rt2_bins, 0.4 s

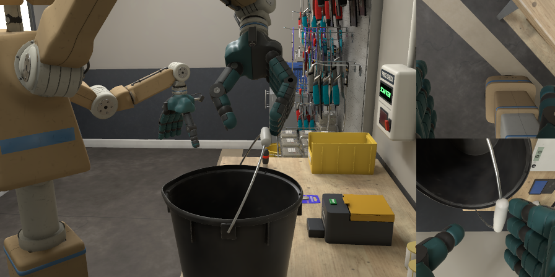R 295 -566 1312, -40 -41 -82, 71 -71 1, 62, tips 0 -45 180, 43 42 183, 14 42 183, -14 42 183, -43 42 183. L 653 242 1023, 0 0 -100, 0 -100 0, 156, tips 0 97 180, 43 -93 183, 14 -93 183, -14 -93 183, -43 -93 183. Camera -260 -1159 1514, 57 77 -29, 79 -61 -3

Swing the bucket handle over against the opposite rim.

0 101 172 128 103 109 111 153 128 128 128 128 128 128 128 128 128 128 128 128 128 128 128 128 128 128 128 128 128 0 128 128 128 128 128 128 128 128 128 128 128 128 128 128 128
